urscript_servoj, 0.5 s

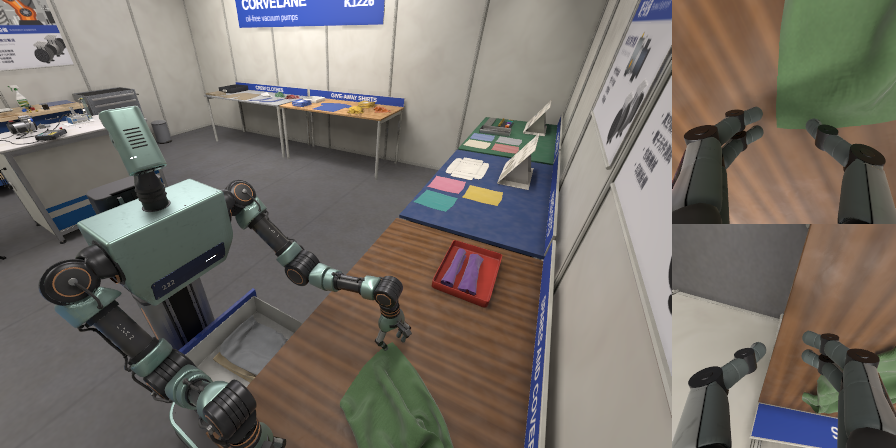R joints 30 -8 95 -9 -109 -111, 598 -190 918, 28 0 -96, -33 94 -10, 40, tips 0 -29 146, 12 28 147, -12 28 147. L joints 40 7 63 1 -96 60, 645 316 837, 13 8 -99, -42 -90 -13, 47, tips 0 33 145, 12 -31 146, -12 -31 146. Torso joints 698. Base. Camera 852 -301 1716, -48 69 -55, 82 57 -2
servoj([0.5235, -0.1479, 1.6633, -0.1529, -1.9018, -1.9385]) # right
rq_move(175) # right
set_thumb([0.000, -0.029, 0.146]) # right
set_index([0.012, 0.028, 0.147]) # right
set_middle([-0.012, 0.028, 0.147]) # right
servoj([0.7045, 0.1213, 1.1061, 0.0210, -1.6773, 1.0543]) # left
rq_move(159) # left
set_thumb([0.000, 0.033, 0.145]) # left
set_index([0.012, -0.031, 0.146]) # left
set_middle([-0.012, -0.031, 0.146]) # left
set_torso([0.698])
set_base([0.000, 0.000, 0.0000])

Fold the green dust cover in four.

servoj([0.5230, -0.1484, 1.6646, -0.1534, -1.9024, -1.9387]) # right
servoj([0.7928, 0.0866, 0.9552, 0.0333, -1.7373, 1.2943]) # left
